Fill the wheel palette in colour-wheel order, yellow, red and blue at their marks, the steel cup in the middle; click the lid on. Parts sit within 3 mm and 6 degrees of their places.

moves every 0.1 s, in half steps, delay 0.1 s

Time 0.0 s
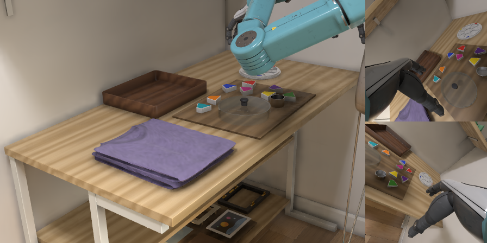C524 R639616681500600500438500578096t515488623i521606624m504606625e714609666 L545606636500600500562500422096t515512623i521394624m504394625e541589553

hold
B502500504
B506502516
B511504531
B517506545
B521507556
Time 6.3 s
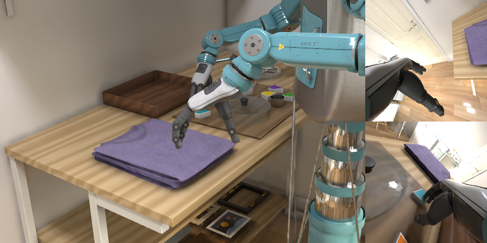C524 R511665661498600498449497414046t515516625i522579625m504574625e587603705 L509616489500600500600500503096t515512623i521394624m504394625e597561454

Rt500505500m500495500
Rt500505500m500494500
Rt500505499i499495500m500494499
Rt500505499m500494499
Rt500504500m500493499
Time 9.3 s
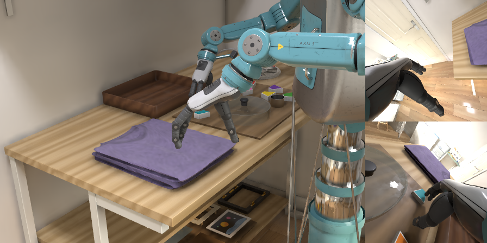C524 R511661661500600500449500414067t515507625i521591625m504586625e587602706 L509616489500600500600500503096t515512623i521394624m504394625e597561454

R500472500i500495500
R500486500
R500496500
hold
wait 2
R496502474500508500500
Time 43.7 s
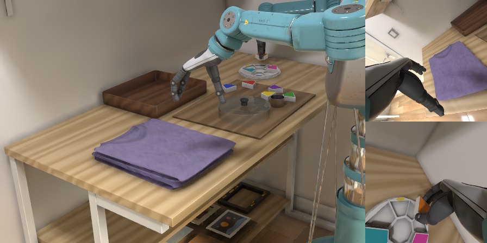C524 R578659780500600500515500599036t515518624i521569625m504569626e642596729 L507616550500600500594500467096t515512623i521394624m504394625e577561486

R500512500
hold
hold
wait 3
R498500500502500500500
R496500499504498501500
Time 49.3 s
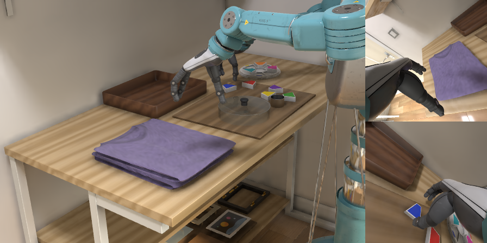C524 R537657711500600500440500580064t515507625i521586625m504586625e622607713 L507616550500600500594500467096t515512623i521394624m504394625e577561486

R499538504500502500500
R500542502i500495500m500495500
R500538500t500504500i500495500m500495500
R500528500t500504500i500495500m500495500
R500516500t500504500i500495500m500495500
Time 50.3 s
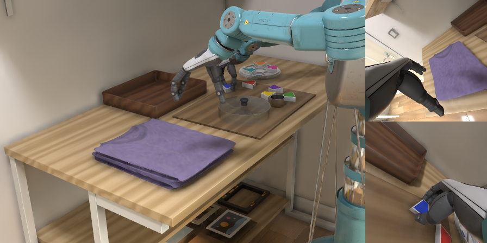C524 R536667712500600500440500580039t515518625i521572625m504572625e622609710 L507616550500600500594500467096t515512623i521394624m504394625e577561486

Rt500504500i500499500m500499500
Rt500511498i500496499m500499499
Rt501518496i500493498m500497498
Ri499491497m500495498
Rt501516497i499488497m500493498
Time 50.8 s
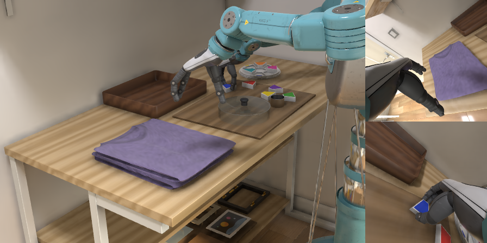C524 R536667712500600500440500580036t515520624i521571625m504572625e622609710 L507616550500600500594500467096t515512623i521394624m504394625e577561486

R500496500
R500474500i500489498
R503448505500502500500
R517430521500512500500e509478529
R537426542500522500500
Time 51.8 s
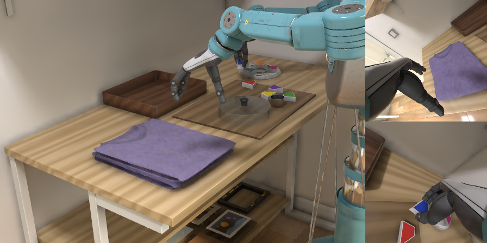C524 R553650732499600500475500597036t515520624i521570625m504571625e632604720 L507616550500600500594500467096t515512623i521394624m504394625e577561486

R575506587500548500500e536488519
R572520582500546500500
R562534571500540498500
R539546543500524498500
R515548516502510500500
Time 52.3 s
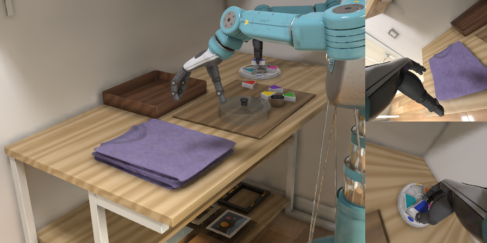C524 R572655753500600500515500599036t515520624i521570625m504571625e641602724 L507616550500600500594500467096t515512623i521394624m504394625e577561486

R501534502
R498516500
hold
hold
R500500498
hold
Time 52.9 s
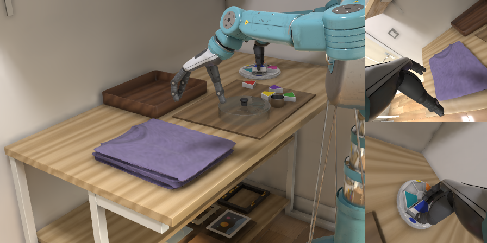C524 R572662754499600501517500598036t515520624i521570625m504571625e641604722 L507616550500600500594500467096t515512623i521394624m504394625e577561486

hold
hold
Rt502517497
hold
hold
R500502500496500499500
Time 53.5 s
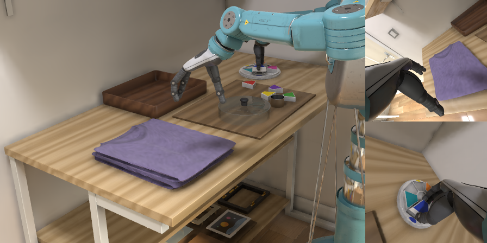C524 R572662754499600501517500598036t516520624i521570625m504571625e641604722 L507616550500600500594500467096t515512623i521394624m504394625e577561486

R500506498492500500500
R499508496489500501500
R499510496489500501500
R500510500491500502500
R501512502493500502500
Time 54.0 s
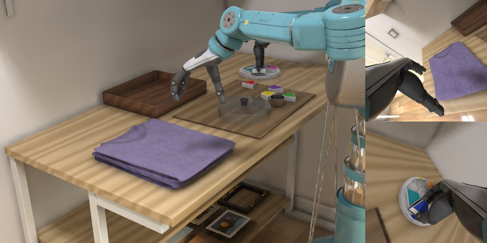C524 R572664753499600493517507598036t516520624i521570625m504571625e641604722 L507616550500600500594500467096t515512623i521394624m504394625e577561486

R501512502
R501508502
R500506506
R500504506502500499500
R500504502506500500500
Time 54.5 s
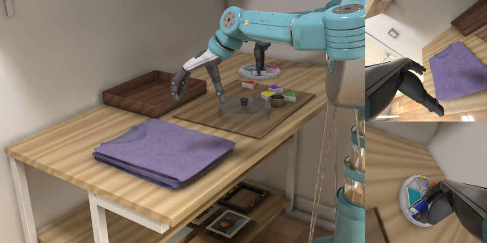C524 R572666754498600491517509598036t516520624i521570625m504571625e641605722 L507616550500600500594500467096t515512623i521394624m504394625e577561486

R500508498511500499500
R500510494515500498500
R499506496513500497500
hold
R500504498500500500500
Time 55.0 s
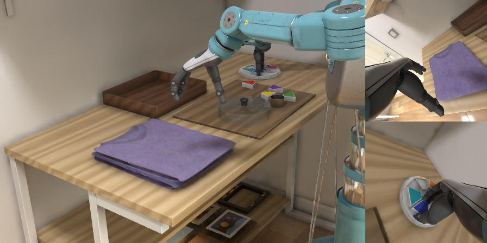C524 R572667754500600501517499598036t516519625i521570625m504570625e640606720 L507616550500600500594500467096t515512623i521394624m504394625e577561486

hold
Rt501515497i499491498m500495499
Rt501507499i500496499m500498499
R500502500t500499500i501500500m500501500
Ri500501500
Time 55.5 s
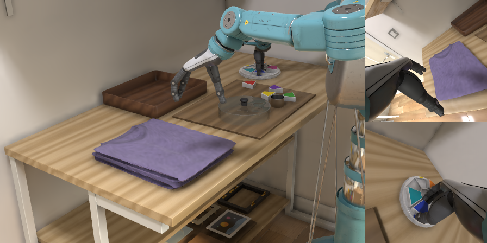C524 R572667754499600500517500598037t516519624i521570625m504571625e640606720 L507616550500600500594500467096t515512623i521394624m504394625e577561486

R500500500t500498500i500501500m500501500
R500498498t500498500i500502500m500502500
R500494498t500496500i500504500m500504500
R500476500t500492500i500510500m500510500
R500452500t500490500i500513500m500513500e506482518
R501438486500480500500t500493500e526472529
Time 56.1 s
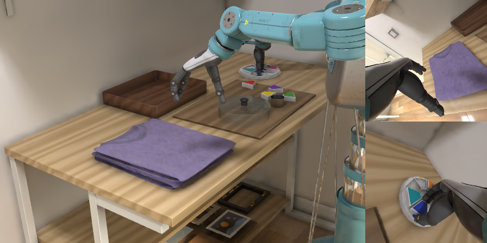C524 R572665753500600500517500598048t515514625i521576625m504577625e641606721 L507616550500600500594500467096t515512623i521394624m504394625e577561486

R505436464500454500500t500497500m500505500
R509452449500436500500
R508472442498428500500
R509488440499424498500
R509494440498424500500
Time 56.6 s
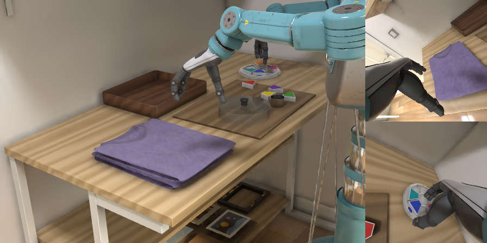C524 R574651744499600501475499597064t515507625i522586625m504586625e653596729 L507616550500600500594500467096t515512623i521394624m504394625e577561486

R509498440498424500500
R509500440498424500500e535438525
R506500442498424500500
R506500442498424500500
R509502440498424501500
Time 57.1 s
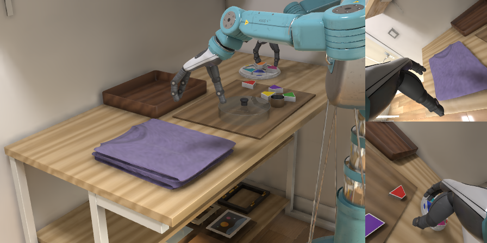C524 R576650728500600500418500557064t515507625i522586625m504586625e664582735 L507616550500600500594500467096t515512623i521394624m504394625e577561486

R511502441498424501500
R508502442498424500500
R506504442500424500500
R506508444500424502500
R508512444498426501500
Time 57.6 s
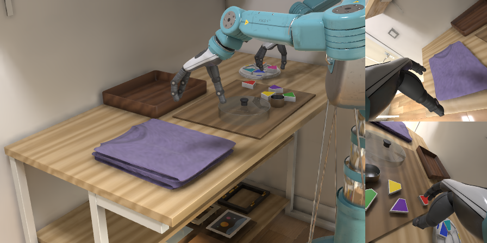C524 R579651712501600500400501490064t515507625i522586625m504586625e665574738 L507616550500600500594500467096t515512623i521394624m504394625e577561486

R505522456498442501500
R501534473498464500500
R501528488500484500500
R501512496
hold
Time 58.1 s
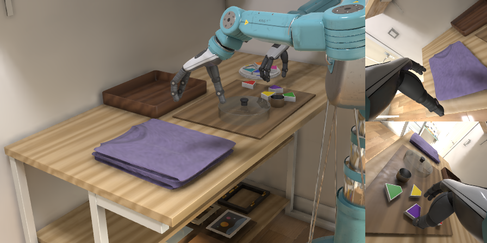C524 R581657702500600500414500449064t515507625i522586625m504586625e661577738 L507616550500600500594500467096t515512623i521394624m504394625e577561486

hold
hold
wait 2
R500520500500498500500t500504500i500496500m500496500
R500538500t500505500i500495500m500495500
R502542500t500505500i500495500m500495500
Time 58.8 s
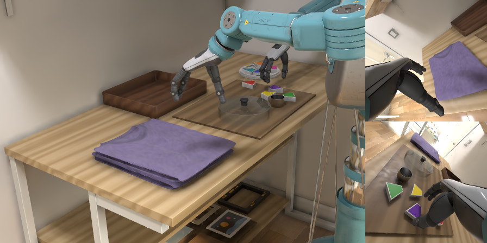C524 R581659702500600500415500448063t515508625i522585625m504586625e661579737 L507616550500600500594500467096t515512623i521394624m504394625e577561486

R500536500t500504500i500495500m500495500
R500526500t500504500i500495500m500495500
R500516500t500504500i500495500m500495500
Rt500504500i500495500m500495500
R500502500t500504500i500495500m500495500
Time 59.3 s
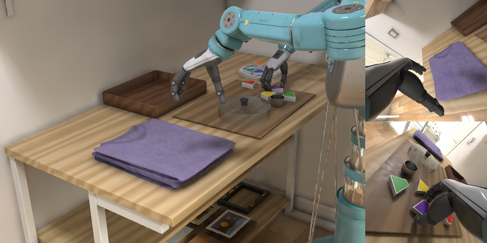C524 R581667702500600500415500448048t516514625i521577625m504577625e660584736 L507616550500600500594500467096t515512623i521394624m504394625e577561486

Rt500504500i500495500m500495500
Rt499504500i500495500m500495500
Rt499501500i500495500m500495500
Rt500504499i500498499m500499499
Rt501510498i499495499m500498499
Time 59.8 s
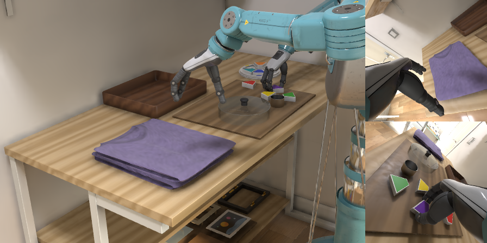C524 R581667702500600500415500448038t515518625i521571626m504571626e659584736 L507616550500600500594500467096t515512623i521394624m504394625e577561486

Rt501517497i499493498m500497499
Rt501517497i499491498m500495499
Ri500489497m500494498
R500496500t501516497m500493498
R500474500
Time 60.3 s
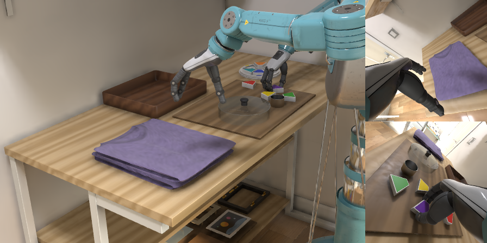C524 R581667702500600500415500448036t515520624i521571625m504571625e659584736 L507616550500600500594500467096t515512623i521394624m504394625e577561486

R499450504500502500500
R500432525500520500500
R500426548500538500500
R503446569498556500500
R502470583498568500500
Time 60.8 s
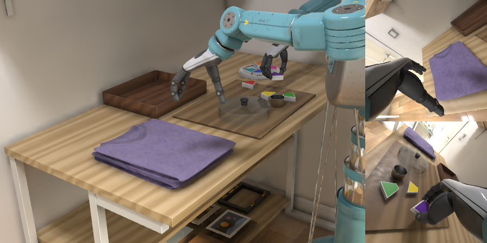C524 R581654707500600500408500461036t515520624i521570625m504571625e663574738 L507616550500600500594500467096t515512623i521394624m504394625e577561486

R503488587500572500500
R502496589500572500500
R502500589500572500500
R502502589500574500500
R502504589500574500500
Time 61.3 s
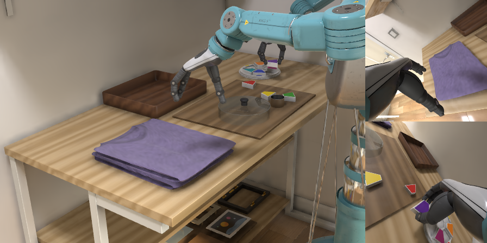C524 R581650731500600499403500524036t515520624i521570625m504571625e667567739 L507616550500600500594500467096t515512623i521394624m504394625e577561486

R502508589502574500500
R501522587502570500500
R501536577500564500500
R500548548500540498500e479554486
R500550516500516498500
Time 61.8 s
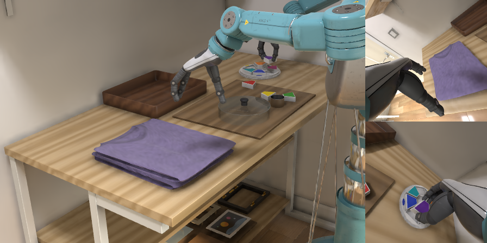C524 R581654754499600499438500578036t515520624i521570625m504571625e665577737 L507616550500600500594500467096t515512623i521394624m504394625e577561486

R500536500
R500518498
hold
hold
hold
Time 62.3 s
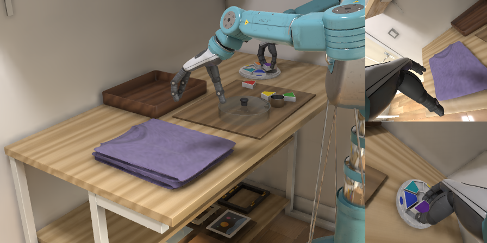C524 R581662756500600500443500582036t515520624i521570625m504571625e663583735 L507616550500600500594500467096t515512623i521394624m504394625e577561486

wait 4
R500500498
R501500496498500500500
R500502494495500497500
R500506494493500494500
R501508496493500494500
R500510500491500494500
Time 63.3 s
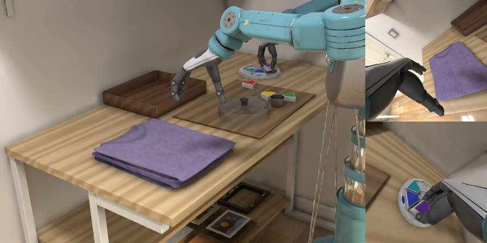C524 R581662755502600497443504582036t515520624i521570625m504571625e662583735 L507616550500600500594500467096t515512623i521394624m504394625e577561486

R500510502493500496500
R500510502
R500508500
R500508500
R498508501
